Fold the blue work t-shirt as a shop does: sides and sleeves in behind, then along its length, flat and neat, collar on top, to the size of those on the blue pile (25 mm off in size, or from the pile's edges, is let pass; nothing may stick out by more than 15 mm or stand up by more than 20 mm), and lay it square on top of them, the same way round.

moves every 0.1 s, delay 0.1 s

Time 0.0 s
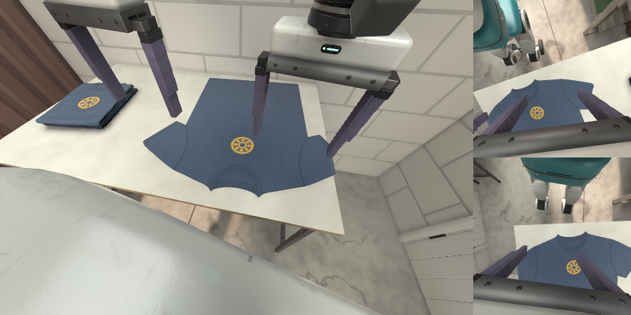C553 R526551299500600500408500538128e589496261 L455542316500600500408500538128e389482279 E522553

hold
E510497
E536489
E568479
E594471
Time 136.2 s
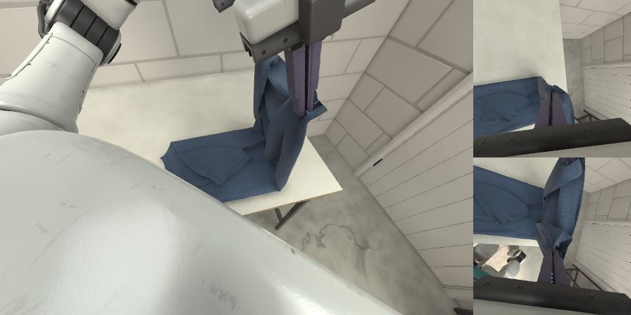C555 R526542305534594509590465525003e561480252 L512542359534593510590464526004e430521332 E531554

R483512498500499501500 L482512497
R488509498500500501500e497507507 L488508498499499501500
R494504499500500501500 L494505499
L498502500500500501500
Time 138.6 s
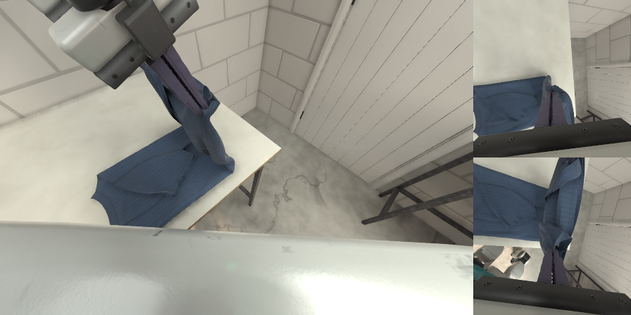C558 R482546307525594523567466566003e540481281 L444546347524594524567466566004e385522284 E503557

R501500500 L502500501 B500500505
R502500501500501500500 L502500501500501500500 B500500506
R503500501 L504500501 B500500507
R504500500500501500500 L506500502500501500500 B500500509
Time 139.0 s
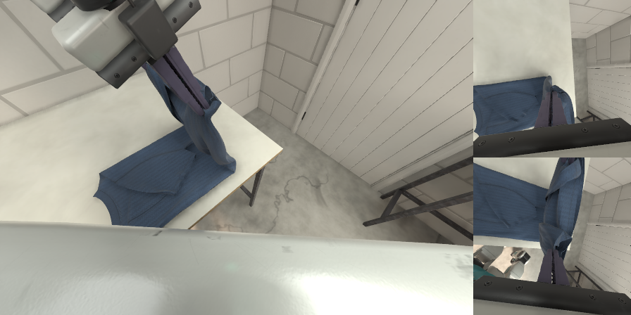C558 R483546307525594523568466565003e541481281 L445546347524594523568466566004e386522285 E503557

R505500500500501500500 L507500503500501500500 B500500510
R505500501500502500500 L507499503500502500500 B500500511
R506500501500502500500 L509499504500502500500 B500500512
R507500501500502500500 L510500504500502500500 B500500514
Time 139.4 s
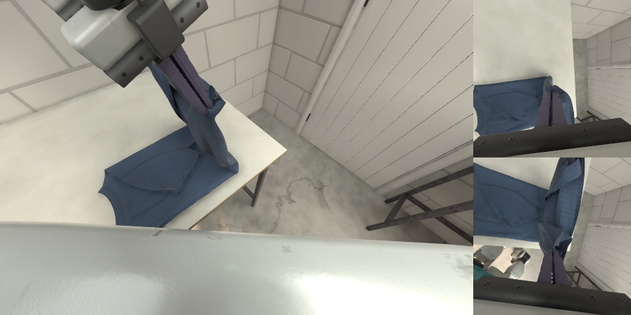C558 R485546307525594523570466563003e543481282 L449545349525594522569466564004e388522287 E503557

R508500501500503500500 L511500504500502500500 B500500515
R509500501500503500500 L512500504500502499500 B500500517
R510499501500503500500 L514500504500503499500 B500500518
R510500501500503499500 L515500505500503500500 B500500518
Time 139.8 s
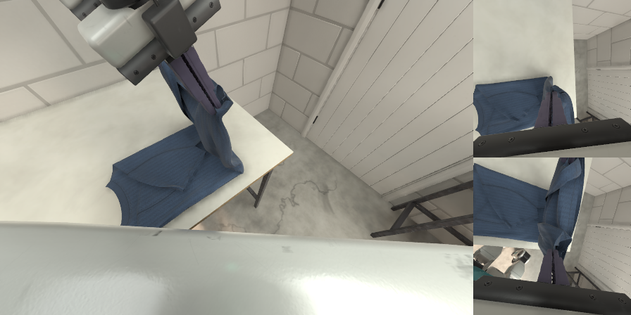C558 R489546308526594522572466560003e546480282 L454545350526594521571466561004e392522290 E503557

R511500501500503499500 L517500505501503500500 B500500519
R512500501500504500500 L518500505501504500500 B500500520
R513499500500504500500 L518500505500504500500 B500500521
R513500500500504500500 L519500505500504500500 B500500522
